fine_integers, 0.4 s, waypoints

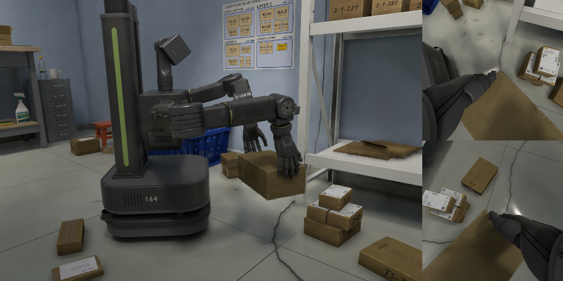R 468 -331 372, -11 71 -70, 38 -62 -69, 19, tips 50 79 70, 26 107 93, 4 113 100, -17 107 95, -38 91 81. L 427 -204 372, 35 -63 -70, 7 -72 69, 16, tips 51 -79 70, 27 -105 95, 5 -110 101, -17 -104 97, -38 -91 83. Base. Camera 214 -1341 673, 2 97 -22, 100 -2 -3
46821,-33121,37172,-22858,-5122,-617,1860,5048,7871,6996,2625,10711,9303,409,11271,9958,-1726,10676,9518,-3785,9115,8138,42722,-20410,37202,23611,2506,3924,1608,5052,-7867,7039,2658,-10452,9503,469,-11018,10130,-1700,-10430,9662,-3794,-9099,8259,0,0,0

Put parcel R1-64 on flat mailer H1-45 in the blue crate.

48153,-26643,38813,-21511,-8719,1045,354,5029,7889,6981,2614,10137,9655,427,10506,10378,-1618,9860,9991,-3581,8429,8541,40907,-17093,38890,22957,6417,5510,135,5100,-7831,7049,2557,-9592,9956,468,-9855,10656,-1594,-9298,10165,-3808,-9127,8132,-3,-11,-2
